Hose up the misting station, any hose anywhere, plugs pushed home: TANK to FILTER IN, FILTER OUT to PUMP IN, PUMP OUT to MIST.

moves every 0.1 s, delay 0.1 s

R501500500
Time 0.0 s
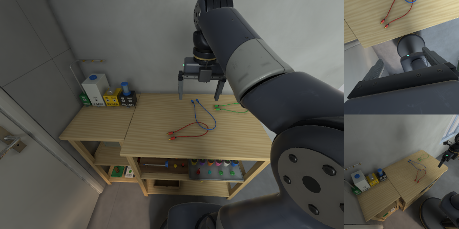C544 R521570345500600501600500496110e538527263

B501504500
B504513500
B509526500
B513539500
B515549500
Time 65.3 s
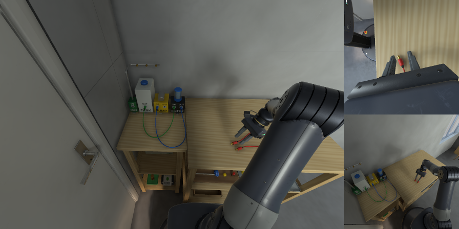C544 R587648356457590488476501597034e572547305

R511506491500493499500
R506504494500495500500
R503501497
R501500499
hold
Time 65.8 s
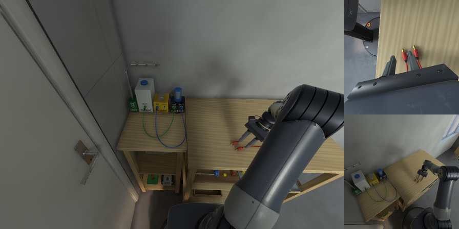C544 R592651353458590484466501594034e575549306

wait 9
R499500500
hold
hold
R499501499
R500510501
R501520502501499500500
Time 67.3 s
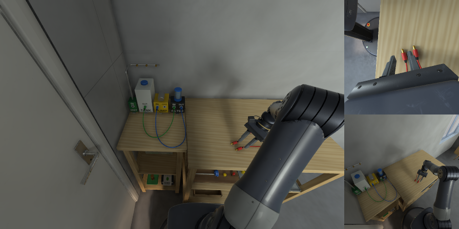C544 R592652353459590484466501594034e575550307

R502523502
R501520501501500499500
R500516500
R499512499
R500507499
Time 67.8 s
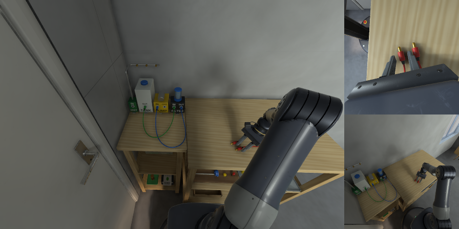C544 R592662354459590485466500594034e578554311

R500502500
hold
R500500500500500500466
hold
hold
hold
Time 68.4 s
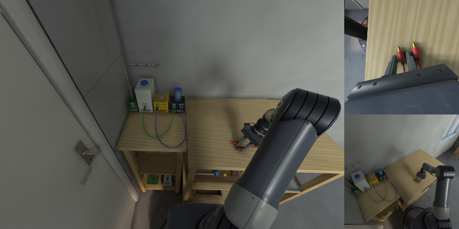C544 R592663354459590485466500594022e578555311

hold
hold
hold
hold
R499484500500502500500
R495469501499505500500
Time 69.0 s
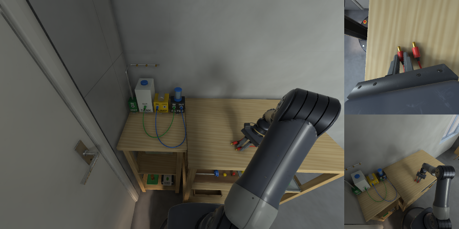C544 R592663354459590485466500594014e578555311

R482463506498510499500
R468468512496515499500
R457479517496518500500
R451490519496519500500
R449496519496518500500
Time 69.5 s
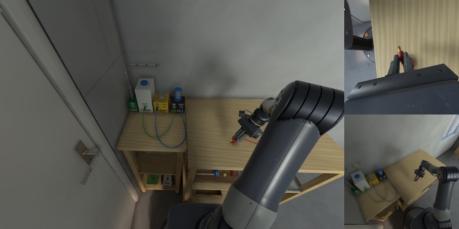C544 R580648359458590490487505599014e569546306

R448497520496518501500
R449497520496519501500
R449497520496519501500
R449496520496518502500
R449496520497518502500
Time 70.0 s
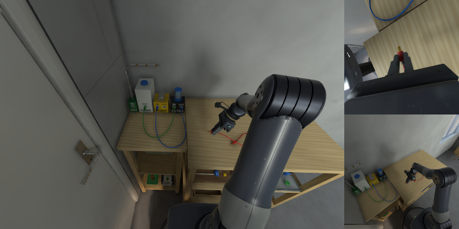C544 R552646370455589498522513597014e556543307

R449495520497519502500
R449494520497519502500
R449494521496519502500
R450494521497518503500
R451494520497518503500
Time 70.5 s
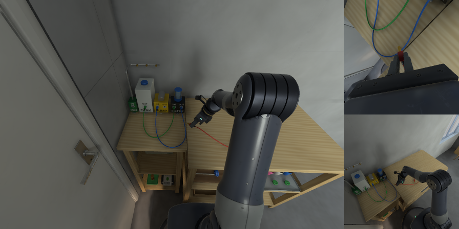C544 R523644381453588508553521582014e544542308

R451494520497519503500
R450495520498519503500
R449495521498518504500
R451496520498518504500
R450496521498519504500
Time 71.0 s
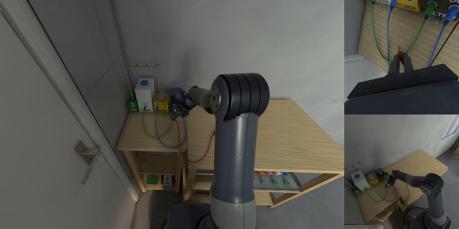C544 R496641392453586520576528559014e533544311

R451496520498518504500
R450496521499518504500
R451497521499519504500
R451497520499519504500
R454498519500518504500
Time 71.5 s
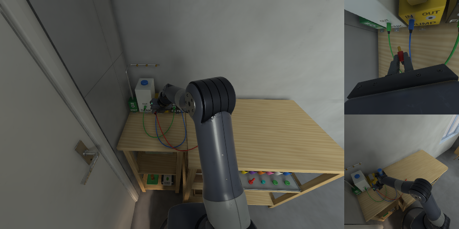C544 R468640403456584533589535528014e519549315

R456499518500517504500
R463501515500514504500
R472502512500511503500
R482501508500508502500
R489500504500505501500
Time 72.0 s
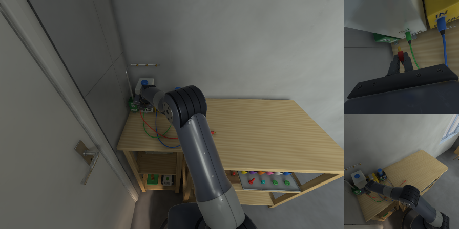C544 R446640412462582544591541502014e507558319

R496499501
R499499500
hold
hold
hold
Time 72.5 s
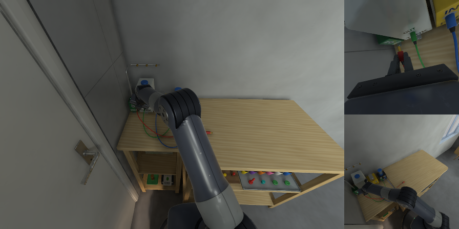C544 R443641414463581545591542498014e504560320

hold
hold
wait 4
R502498498
hold
hold
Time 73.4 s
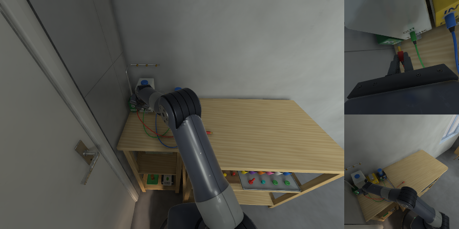C544 R443641414463581545591542499014e504560320

hold
R489504501
R477510503501501500500
R469516504
R470517506
R481516511500500501500
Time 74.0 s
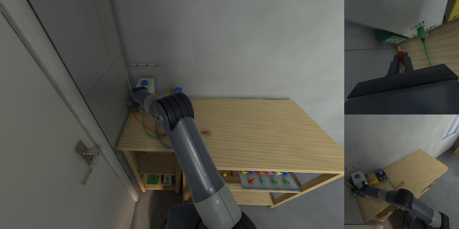C544 R434645415464581546591542498014e499566322

R493512515
R500506515
R502501514
R503499513
R503499511
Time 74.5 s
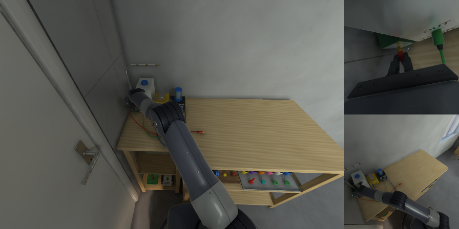C544 R429651422463581546591542498014e495578328

R503498507
R503498504
hold
hold
hold
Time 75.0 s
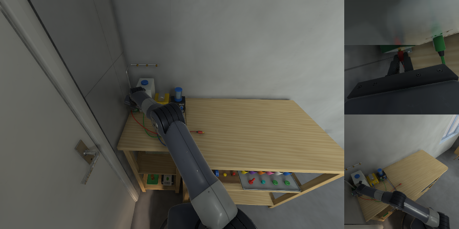C544 R429651425463581545591542498014e496581330

hold
hold
hold
R503498505502502500500
R504498508503502500500
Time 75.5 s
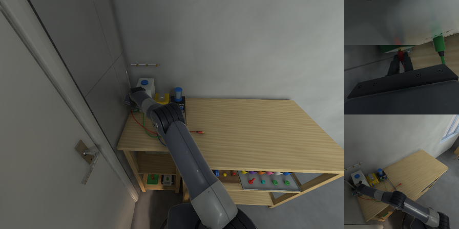C544 R429651425463581545591542498014e496581330

R505498510504502500500
R506497512
R506497513503502500500
R506497513
R507497515504502500500
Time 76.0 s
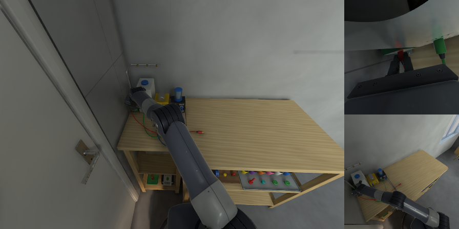C544 R430651426463581546590543498014e496582331

R508497517
R508497519
R509497522
R509497524
R510497525
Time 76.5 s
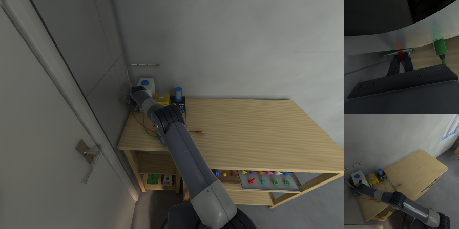C543 R430651428463581544590543498015e496584332

R501501501500500500500 B500500500
hold
hold
hold
hold
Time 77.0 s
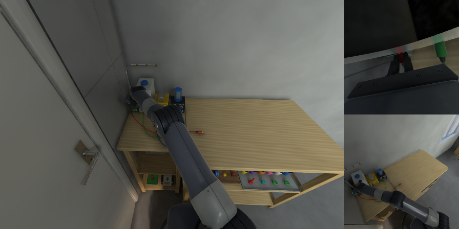C544 R429651427462581544590543498014e495584331

hold
R502501497
R502501495
R502501494
hold
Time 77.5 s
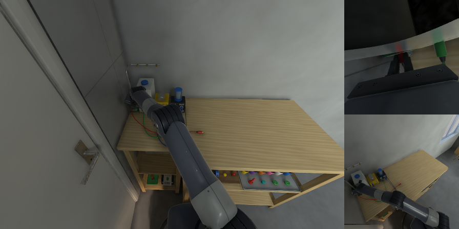C544 R429651427462581545590543498014e496583330

hold
R501498498500500500500
hold
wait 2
R501499499
hold
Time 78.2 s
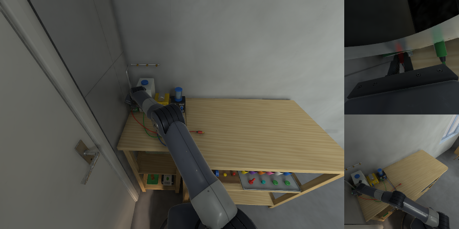C544 R430651427462581546590543498014e496582330

hold
hold
R501499499500500500516
hold
hold
hold
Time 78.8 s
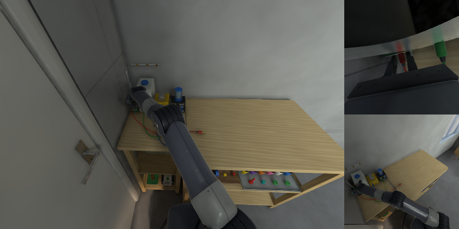C544 R430651427462581545590543498030e496583331

R502496497
R508487488499502499500
R517477479498506498500
R530473475499513496500
R542477476499520494504
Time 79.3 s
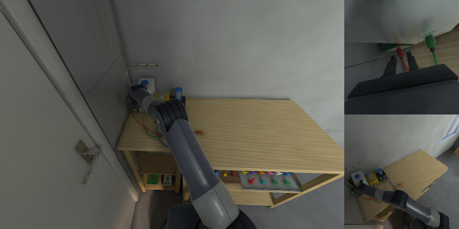C544 R435645421467582546591541492030e497574327

R552486478498523494500
R557495481498523494500
R559499482497524493500
R559500482497524493500
R559500481497524494500
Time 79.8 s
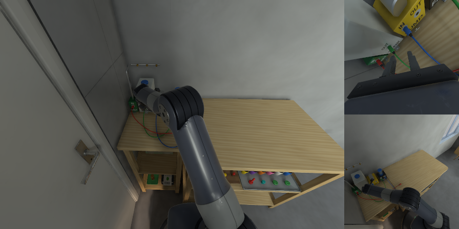C544 R463640411497586551583531453034e505556316

R559500480496524494500
R558500479495524494500
R557500479495524495500
R558499478495525496500
R558499477494525496500
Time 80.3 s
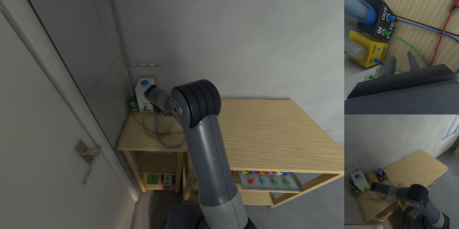C544 R493640401526588539557519420034e512549312

R556498478494524496500
R555498478494524497500
R553501478494523498500
R552505477493523498500
R545510480494521499500
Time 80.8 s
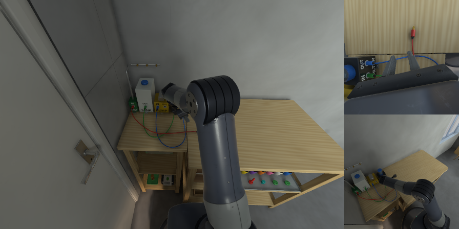C544 R523641389542590514517507402034e521546311

R538514483495518499500
R529517486496514499500
R522517489497510500500
R516512492498507500500
R510508495499505500500
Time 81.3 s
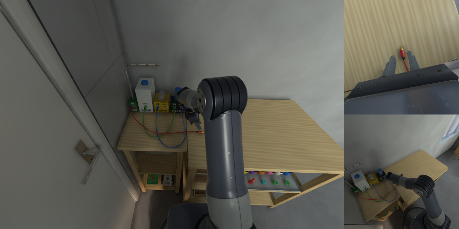C544 R540649382544590495490499401034e528548316

R505503497
hold
hold
hold
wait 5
R499511501
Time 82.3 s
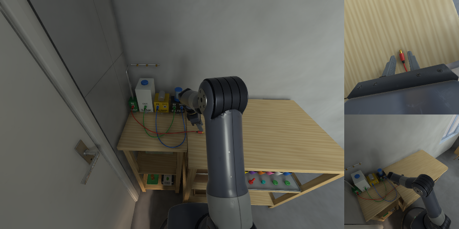C544 R542650381544590493487499401034e529549317

R498521503501500501500
R498523503
R500519501501500500500
R500517500
R500513500
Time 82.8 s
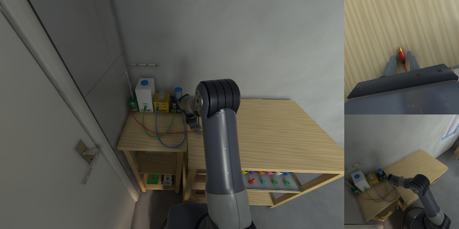C544 R541660382544590494487500401034e528553322

R500506499
hold
R501500499
R501500499500500500466
hold
hold
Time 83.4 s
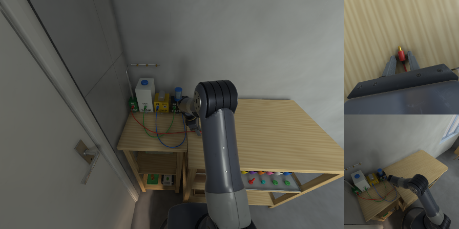C544 R541663383544590494487500401031e527555323

hold
hold
hold
hold
hold
R500487499500498501500
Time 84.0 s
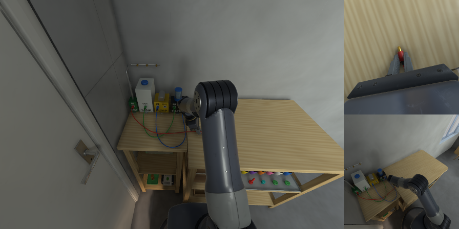C544 R541663382544590494487500401014e527555323

R500473500500495501500
R498466503500488500500
R494468506500481500500
R487471511501475500500
R480474516501472500500
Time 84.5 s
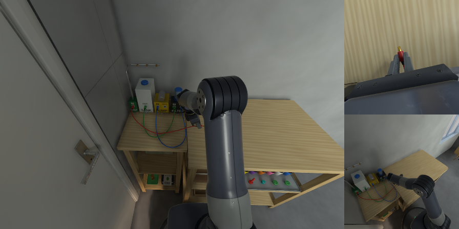C544 R539649385543590504509500400014e528548316

R475482519500471500500
R472490521500470500500
R470494522501470500500
R470495521501470500500
R470496521500470500500
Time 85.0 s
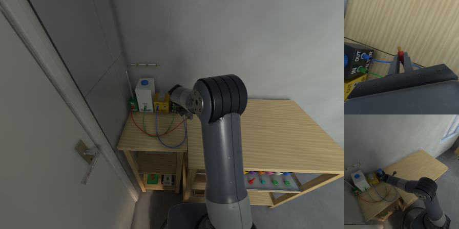C544 R524642396536590527560500420014e524545311

R470497520500471501500
R470497520501471501500
R472498518501473501500
R475500516501475500500
R478501514500478500500
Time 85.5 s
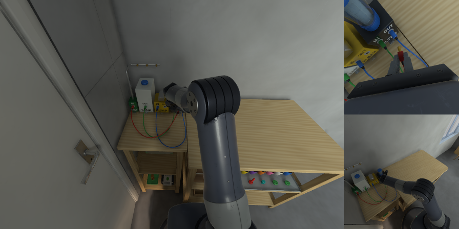C544 R507641406517589541592500462014e522546312

R480501512500481500500
R483501510501483501500
R487502508501487501500
R490501506500490500500
R493500503500493500500
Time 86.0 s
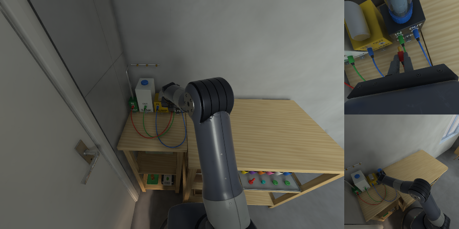C544 R498642412503589545600500492014e520549315

R496500502500495500500
hold
hold
hold
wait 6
R486505501
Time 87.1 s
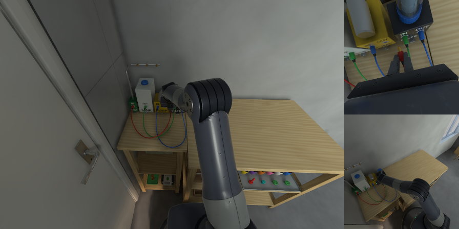C544 R496643413501589545600500498014e520550316

R473512503
R473517508499500500500
R482518514
R492513517
R499505517
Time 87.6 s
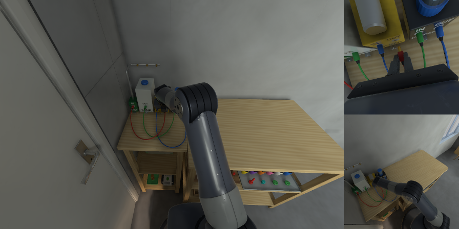C544 R486649417501590544600500498014e514557322

R502499515
R503499513
R502499509
hold
hold
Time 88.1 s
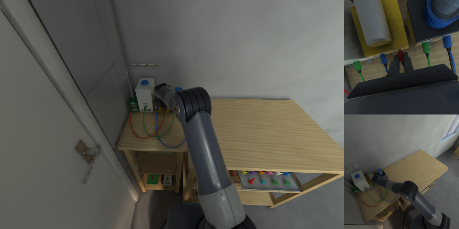C544 R485651424501590543600500498014e513563327

R502499505502500500500
R502499508504500500500
R502499511
R503499513504500500500
R503499515
R504499517505500501500
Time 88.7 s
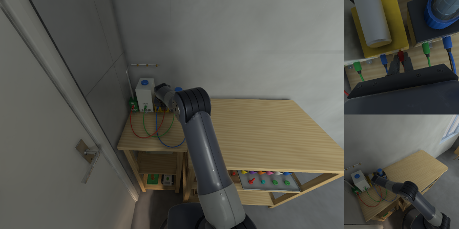C544 R485651425501590544600500498014e513564328

R504498516
R504498518
R505498520
R505499522
R501501502500500500500
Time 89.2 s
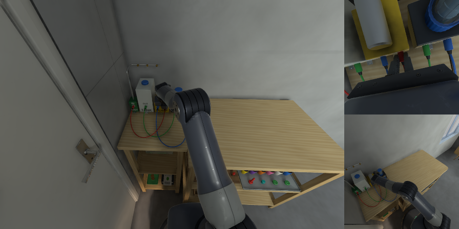C543 R485651427500590543600501498014e514565330

hold
hold
hold
hold
hold
R502501498
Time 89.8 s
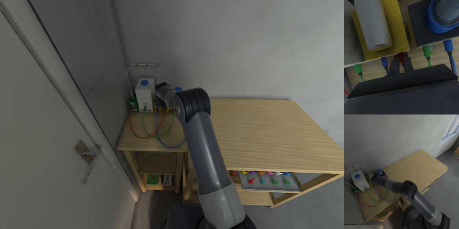C544 R485651425500590543600501498014e513564328

R502501496
R502501495
hold
hold
R501498499500500500500
hold
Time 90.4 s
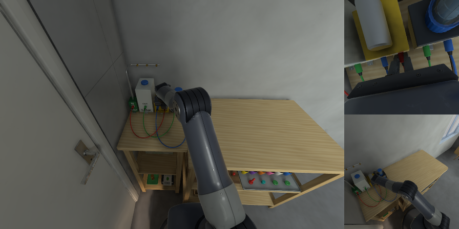C544 R485651425500590544600501498014e514564327

hold
hold
R501499499
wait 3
R501499499500500500516
hold
hold
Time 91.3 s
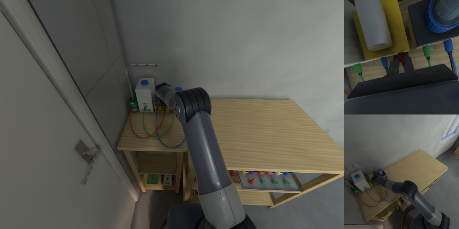C544 R485651425500590544600501498021e513564327

hold
R501496497
R500487490499500500500
R500478482
R500472477
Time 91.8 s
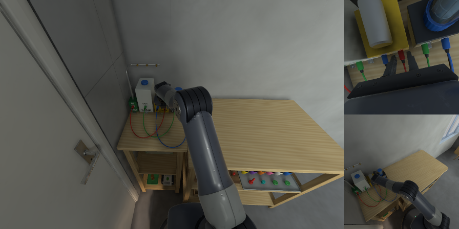C544 R485648423500590543600501498030e514562326

R500471473
R500472466
R500475462
R500480465
R500486474
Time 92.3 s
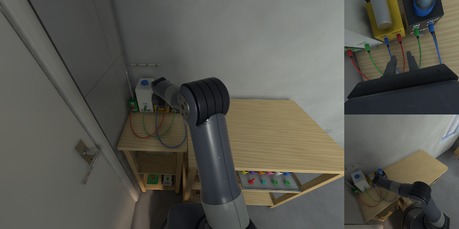C544 R485634406500590543600501498030e516548312

R501493486
hold
hold
hold
hold
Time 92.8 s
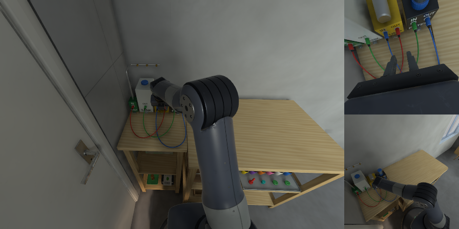C544 R485631401500590543600501498030e518543306

hold
hold
hold
hold
hold
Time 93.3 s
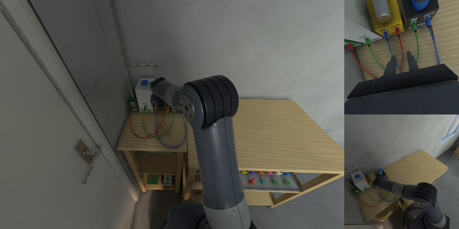C544 R485631401500590543600501498030e518543306

hold
hold
hold
hold
hold
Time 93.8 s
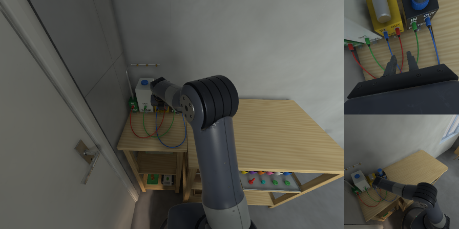C544 R485631401500590543600501498030e518544306

done
